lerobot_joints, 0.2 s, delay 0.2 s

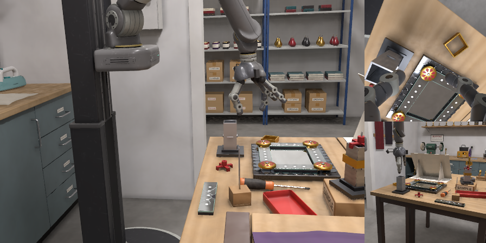R joints 35 44 33 118 -55 32 -2, 537 -47 164, 6 2 -100, 90 44 6, 71, tips 0 -48 176, 30 124 157, 0 47 178, -30 124 157. Torso joints 918. Camera 454 -1507 485, -12 96 -25, 99 11 -4
{"j1.pos": 34.8, "j2.pos": 43.5, "j3.pos": 32.8, "j4.pos": 118.3, "j5.pos": -55.4, "j6.pos": 32.3, "j7.pos": -1.7, "grip.pos": 47, "thumb_x.pos": 0.0, "thumb_y.pos": -47.7, "thumb_z.pos": 175.9, "index_x.pos": 30.3, "index_y.pos": 124.4, "index_z.pos": 157.3, "middle_x.pos": 0.0, "middle_y.pos": 46.6, "middle_z.pos": 178.4, "ring_x.pos": -30.3, "ring_y.pos": 124.2, "ring_z.pos": 157.2, "t1.pos": 917.5}

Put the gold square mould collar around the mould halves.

{"j1.pos": 29.9, "j2.pos": 51.5, "j3.pos": 33.2, "j4.pos": 110.6, "j5.pos": -60.0, "j6.pos": 35.5, "j7.pos": -14.1, "grip.pos": 48, "thumb_x.pos": 0.0, "thumb_y.pos": -49.0, "thumb_z.pos": 175.9, "index_x.pos": 30.3, "index_y.pos": 124.8, "index_z.pos": 157.1, "middle_x.pos": 0.0, "middle_y.pos": 47.4, "middle_z.pos": 178.4, "ring_x.pos": -30.3, "ring_y.pos": 123.7, "ring_z.pos": 157.9, "t1.pos": 917.5}
